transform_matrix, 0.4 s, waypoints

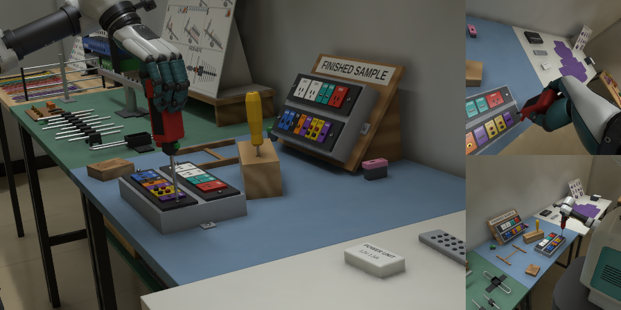R 435 -567 223, -4 -2 -100, 54 -84 0, 35, tips 24 22 124, 20 73 126, 3 72 125, -13 62 121, -27 68 110. Base. Camera 50 -1807 455, 36 90 -25, 91 -40 -10
matrix: 0.841 0.540 -0.040 0.435 0.540 -0.842 -0.021 -0.567 -0.045 -0.004 -0.999 0.223; gripper: 0.035; thumb: 0.024 0.022 0.124; index: 0.020 0.073 0.126; middle: 0.003 0.072 0.125; ring: -0.013 0.062 0.121; little: -0.027 0.068 0.110
base: 0.000 0.000 0.000

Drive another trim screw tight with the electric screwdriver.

matrix: 0.784 0.620 -0.031 0.437 0.619 -0.785 -0.025 -0.566 -0.040 0.000 -0.999 0.232; gripper: 0.020; thumb: 0.029 0.046 0.117; index: 0.020 0.055 0.121; middle: 0.003 0.063 0.122; ring: -0.012 0.064 0.121
